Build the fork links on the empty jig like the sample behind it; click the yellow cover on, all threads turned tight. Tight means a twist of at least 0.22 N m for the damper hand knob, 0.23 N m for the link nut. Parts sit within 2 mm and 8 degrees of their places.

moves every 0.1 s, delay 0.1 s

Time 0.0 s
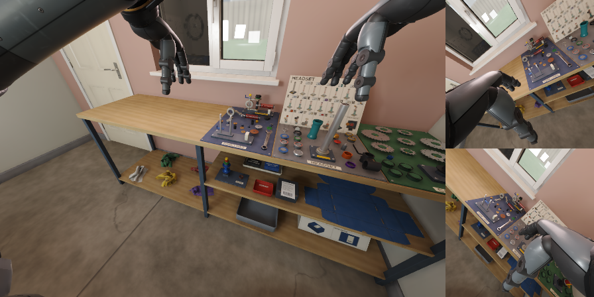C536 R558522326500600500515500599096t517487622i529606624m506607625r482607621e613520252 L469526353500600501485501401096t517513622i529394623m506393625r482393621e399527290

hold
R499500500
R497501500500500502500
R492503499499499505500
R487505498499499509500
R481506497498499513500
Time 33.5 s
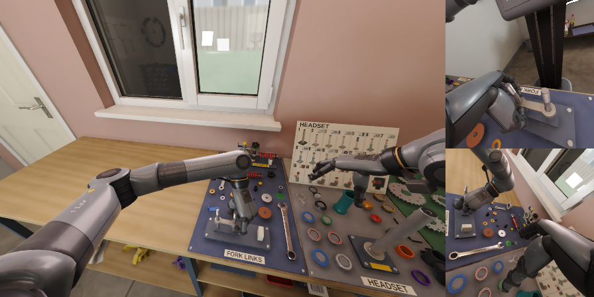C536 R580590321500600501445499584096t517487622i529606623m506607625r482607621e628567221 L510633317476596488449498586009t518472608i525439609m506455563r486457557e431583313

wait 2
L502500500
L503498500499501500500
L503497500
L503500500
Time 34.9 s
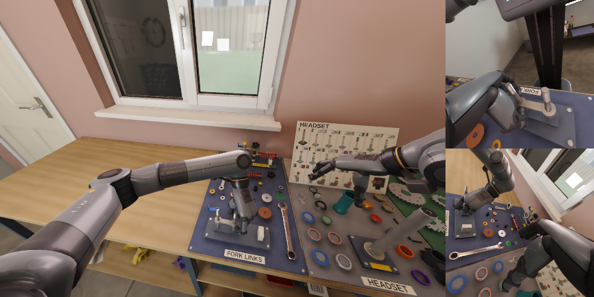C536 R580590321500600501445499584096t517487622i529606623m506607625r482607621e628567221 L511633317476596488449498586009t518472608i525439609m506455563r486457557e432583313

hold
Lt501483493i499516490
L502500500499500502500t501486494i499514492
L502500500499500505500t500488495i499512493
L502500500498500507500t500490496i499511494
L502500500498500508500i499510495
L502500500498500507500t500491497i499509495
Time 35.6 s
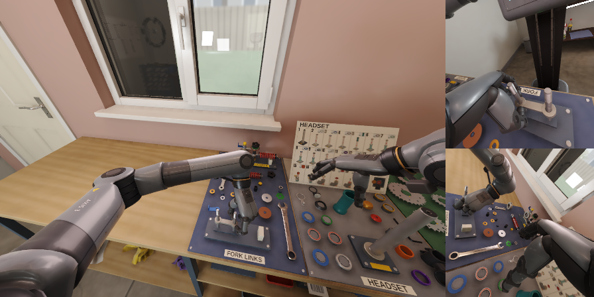C536 R580590321500600501445499584096t517487622i529606623m506607625r482607621e628567221 L511633317470594486449497586009t518472608i525439609m506455563r486457557e434582314

L501500500499501504500t500492497i499508495
hold
L501500500500500501500t500493497
Li499508496
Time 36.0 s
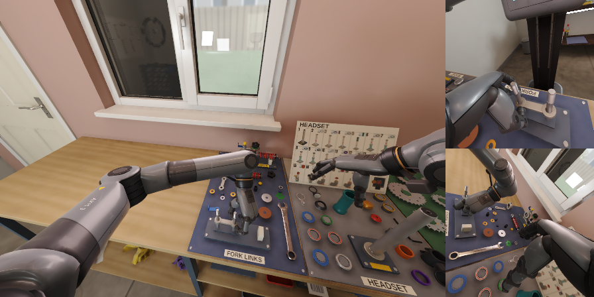C536 R580590321500600501445499584096t517487622i529606623m506607625r482607621e628567221 L510633317464592484450495586009t517472608i525438609m506455563r486457557e437582315

hold
Lt501491497i500509495
L501500500500500498500t502486494i499514491m500501501r500501501
L501499500501500496500t502482492i499517489
L501499500502501494500t502481492i499518489
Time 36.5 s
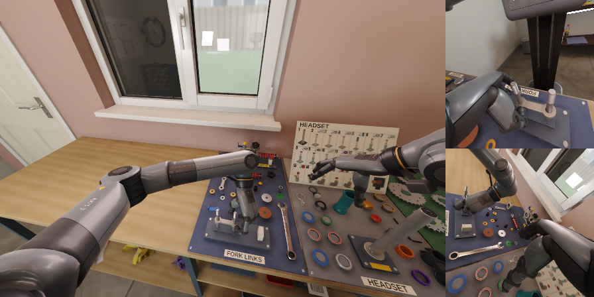C536 R580590321500600501445499584096t517487622i529606623m506607625r482607621e628567221 L510633317465592484449496586009t517472608i525438609m506455564r486457557e436582314

L500499500503501493500r500500499
Lm500499499
hold
hold
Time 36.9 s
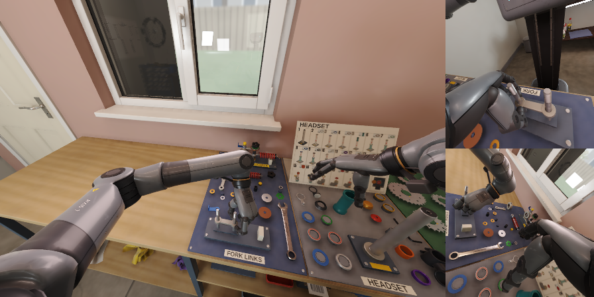C536 R580590321500600501445499584096t517487622i529606623m506607625r482607621e628567221 L510633317472595487450497586009t517472608i525438609m506455564r486458557e433583314

L500499500
L499498500
hold
L499500500500500500500
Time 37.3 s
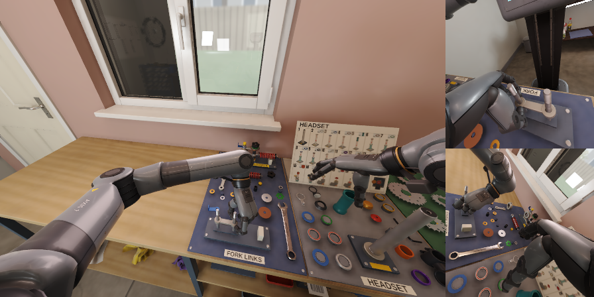C536 R580590321499600501445499584096t517487622i529606623m506607625r482607621e628567221 L510632317472595487449497586009t517472608i525438609m506455563r486458556e433583314

L499500500
hold
hold
L499502500
L499504500500500499500
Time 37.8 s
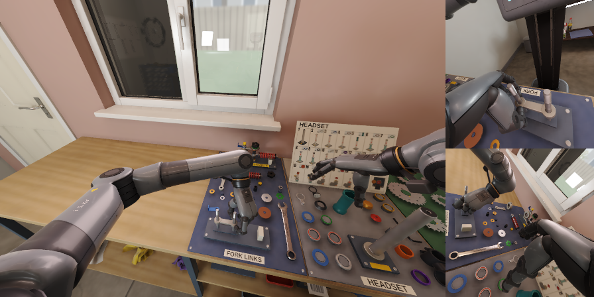C536 R580590321499600501445499584096t517487622i529606623m506607625r482607621e628567221 L510633317472595487449497586009t517472608i525438609m506455563r486458556e432583314

L499506500
L499506500
L500500500500500500500
hold
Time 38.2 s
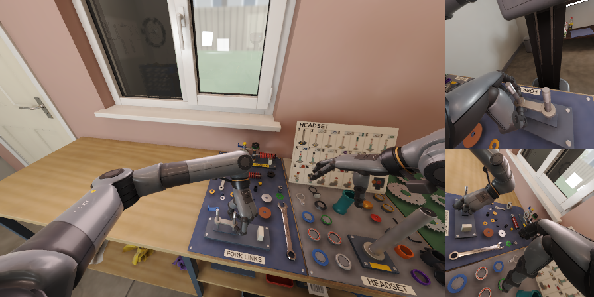C536 R580590321500600501445499584096t517487622i529606623m506607625r482607621e628567221 L510634317473595487449497586009t517472608i525438609m506455563r486458556e432583314

hold
L499500500
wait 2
L499499500500501499500
Lt503486494i499515491r500499500
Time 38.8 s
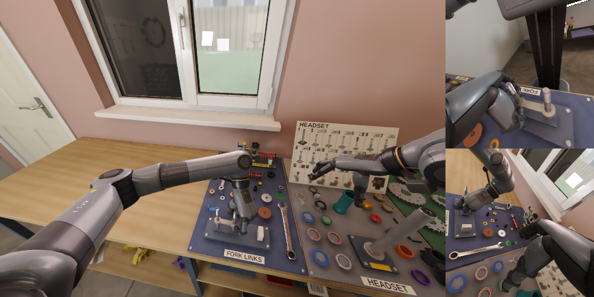C536 R580590321499600501445499584096t517487622i529606623m506607625r482607621e628567221 L510633317473595487449497586009t516472608i525438609m506455563r486458556e432583313

L499498500500501500500t503489496i499512493
Lt502491497i499510495
Lt502493498i499509496
Lt501494498i499508496
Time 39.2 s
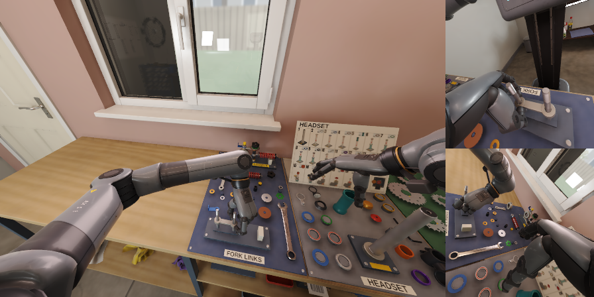C536 R580590321499600501445499584096t517487622i529606623m506607625r482607621e628567221 L510633317473596487449497586009t517472608i525438609m506455563r486457556e432583313

Lt501495498i499507496
Li500506497
Lt501496499
L500500500499500504500m500501501r500501501
L500500500498500508500t501497499i500506497
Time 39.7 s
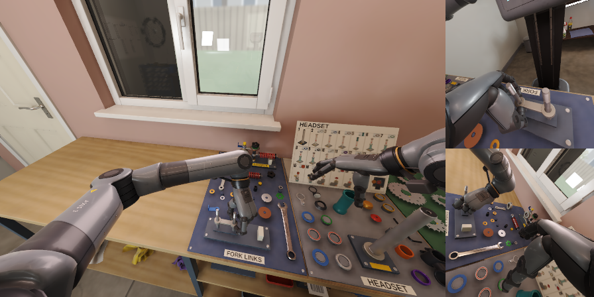C536 R580590321500600501445499584096t517487622i529606623m506607625r482607621e628567221 L510633317473595487449497586010t517472608i525438609m506455563r486457556e433583314

L500500500497500510500m500501502
L500500500497500512500t501498499i500504498m500500502r500501502
L500501500497500511500m500500503r500501503
L500500500498500508500m500500503
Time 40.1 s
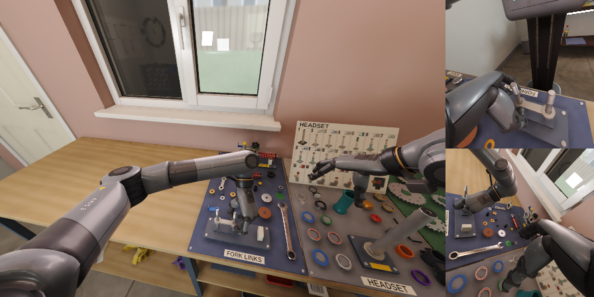C536 R580590321500600501445499584096t517487622i529606623m506607625r482607621e628567221 L510633317460590484450493586010t518473608i525438609m506456565r487458557e438582315

hold
L499500500
L499500500501500495500
L499500500502500491500
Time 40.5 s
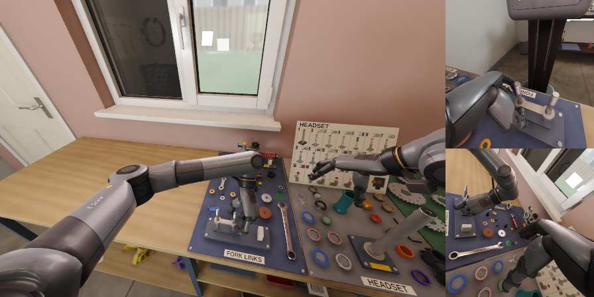C536 R580590321500600501445499584096t517487622i529606623m506607625r482607621e628567221 L509633317454587482450491586010t518473608i525438609m506456568r487459560e440582315

L499499500503500489500
L499499500503500490500
L499499500502500494500
hold
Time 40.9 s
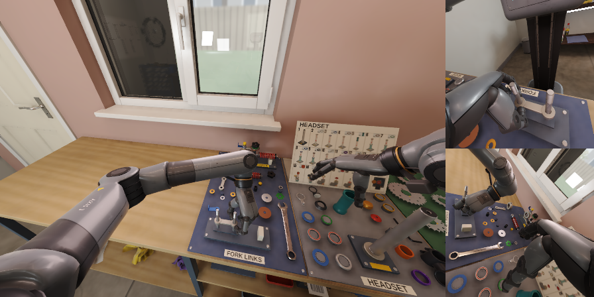C536 R580590321499600501445499584096t517487622i529606623m506607625r482607621e628567221 L510633317466593486449495586010t518473608i525438609m506456568r487459560e435583314

hold
hold
Lt500496499i500505498m500500501r500500501
L500500500500500499500t500494498i499507497m500500499
L500501500t501491497i499510495m500500498r500500499
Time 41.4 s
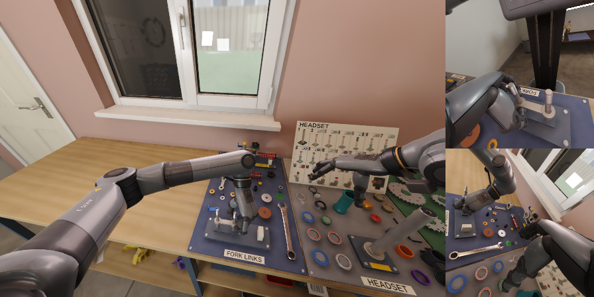C536 R580590321499600501445499584096t517487622i529606623m506607625r482607621e628567221 L510633317468594486449495586010t517473608i525438609m506456568r487459560e434583314

L499502500500500498500m500500497r500499497
L499503500501501497500t501493497i499508496m500500497
L500504500r500499498
L500505500t501491497i499510495m500499498r500499498
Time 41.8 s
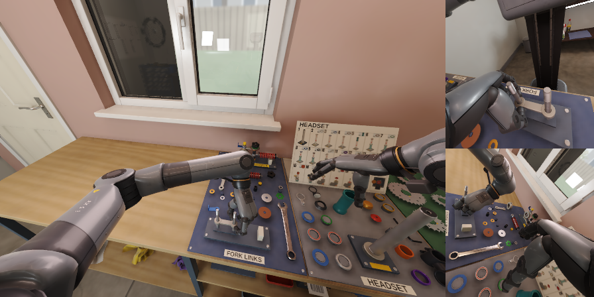C536 R580590321499600501445499584096t517487622i529606623m506607625r482607621e628567221 L510634317471595487450496586009t517472608i525438609m506456565r487458558e433583314

L500505500t501490496i499511494
L500505500t501491497i499510495
L499505500t502490496i499511494
L499505500t502488496i499513493
